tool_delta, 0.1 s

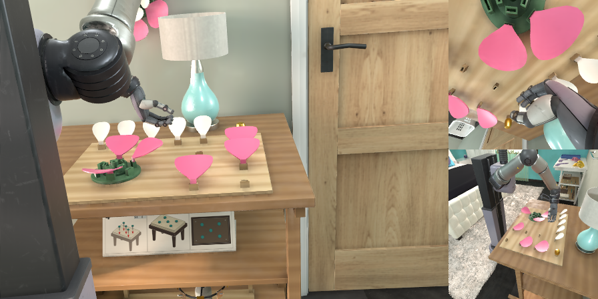R -171 321 1141, 95 28 -9, -25 92 29, 18, tips 12 24 104, 17 55 106, 3 54 105, -11 55 102. Base. Camera 1237, -2 35 94, 100 7 0

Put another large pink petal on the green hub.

R485501570500500502499t501499500i500500500m500500500r500500500
